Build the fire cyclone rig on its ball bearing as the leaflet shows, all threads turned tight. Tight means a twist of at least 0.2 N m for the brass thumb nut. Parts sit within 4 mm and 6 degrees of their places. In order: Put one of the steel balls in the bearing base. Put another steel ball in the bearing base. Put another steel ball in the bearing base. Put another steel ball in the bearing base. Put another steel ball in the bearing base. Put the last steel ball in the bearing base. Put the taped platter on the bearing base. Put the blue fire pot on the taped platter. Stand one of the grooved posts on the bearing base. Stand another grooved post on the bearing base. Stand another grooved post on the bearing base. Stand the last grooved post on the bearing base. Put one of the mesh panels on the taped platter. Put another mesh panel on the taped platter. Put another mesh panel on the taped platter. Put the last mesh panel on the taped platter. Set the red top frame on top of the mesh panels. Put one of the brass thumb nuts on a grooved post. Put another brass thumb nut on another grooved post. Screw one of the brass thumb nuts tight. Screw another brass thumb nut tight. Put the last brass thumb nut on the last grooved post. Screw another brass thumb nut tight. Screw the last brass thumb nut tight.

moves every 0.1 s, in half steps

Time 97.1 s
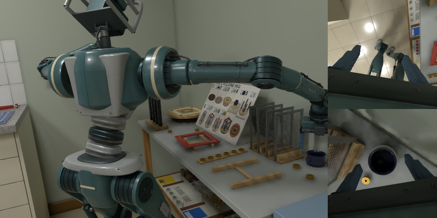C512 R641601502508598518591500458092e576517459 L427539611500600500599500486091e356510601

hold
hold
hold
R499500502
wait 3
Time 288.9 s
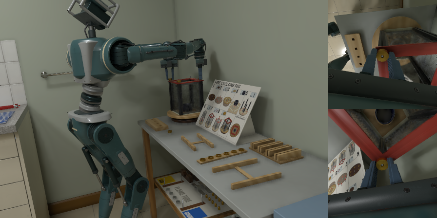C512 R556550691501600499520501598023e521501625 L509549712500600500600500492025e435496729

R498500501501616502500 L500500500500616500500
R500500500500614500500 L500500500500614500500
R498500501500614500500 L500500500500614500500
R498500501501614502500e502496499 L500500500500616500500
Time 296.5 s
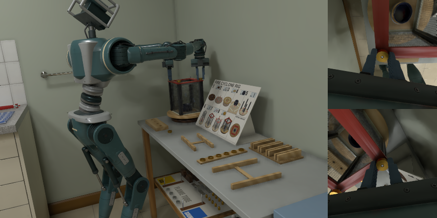C512 R556551691500600499599500486023e520501625 L509550712500600500498500400025e435497729

R498500501500616500500 L500500500500616500500
R500500500501616502500 L500500500500616500500
R500500500502614501500 L500500500500614500500
R498500501502614499500 L500500500500616500500
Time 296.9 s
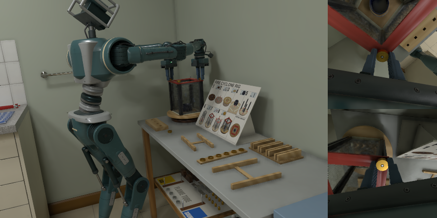C512 R556551691500600499553499415023e520502625 L509550712500600499422500437025e435497729

R499500502500614500500e499496498 L500500500500616500500
R501500502501616502500 L500500500500616500500
R501500502502616501500 L500500500500614500500
R500500500502616499500 L500500500500614500500
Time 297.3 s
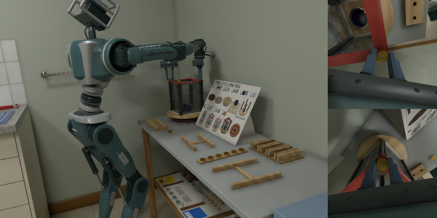C512 R556551691500600499470499405023e520502625 L509550712500600500402500518025e435498729

R500500500502616499500 L500500500500616500500
R500500500502614499500 L501500502500616500500
R500498500500616500500e499500498 L501500502500616500500
R501498502500616500500 L500500500500614500500
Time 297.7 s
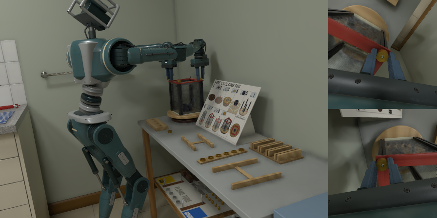C512 R556551691500600500408500461023e521503625 L509550712500600500450500587025e435498729

R501500502500606500512 L500500500502606499510
R500500500502566499500 L498500501502568499500
R500500500500524500500 L500500500500524500500
L500500500
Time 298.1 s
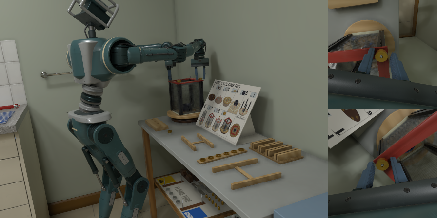C512 R556551691500600500401500512035e520504625 L509550712500600500500500600035e435498729

R500500500500492500500 L500500500500492500500
R499500498500454500500e502492491 L500500500500454500500
R500500500500414500500 L500500500500414500500
R500498500500396500500 L500500500500396500500
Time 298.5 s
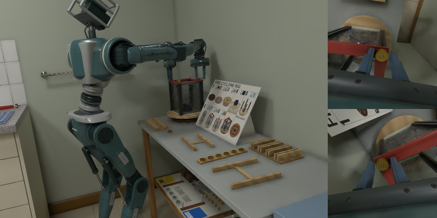C512 R556551691500600500402500478035e521503625 L509550712500600500467500594035e435498729

R500500500500392500500 L500500500500392500500
R500500500500392500500 L500500500500392500500
R500500500500390500500 L500500500500390500500
R498500501500390500500e501490496 L500500500500390500500
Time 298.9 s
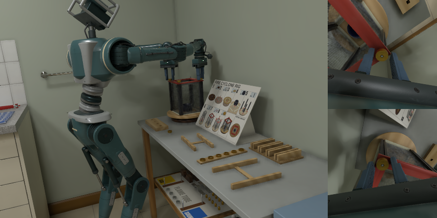C512 R556551691500600500449500414035e520503625 L509550712500600500409500540035e435498729

R500500500500392500500 L500500500500392500500
R502498499500392500500 L500498500500392500500
R500502500500392500500 L500498500500392500500
R500502500500392500500 L500500500500390500500
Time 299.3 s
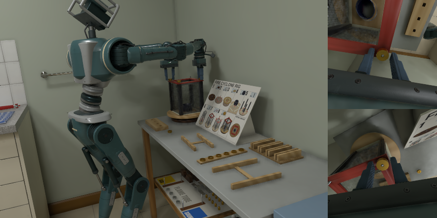C512 R556551691500600500527500404035e521502625 L509550712500600500408500461035e435497729

R500500500500392500500 L500502500500390500500
R500500500500390500500 L500500500500390500500
R500500500500390500500e500494500 L500500500500392500500
R500500500500392500500 L500500500500392500500
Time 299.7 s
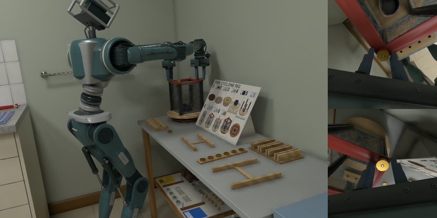C512 R556551691500600499589500455035e520502625 L509550712500600499466499406035e435497729

R500498500499392498500 L500500500500392500500
R500500500500392500500 L500500500502392499500
R500500500500390500500e501494498 L500500500502390499500
R500502500500390500500 L500500500500390500500
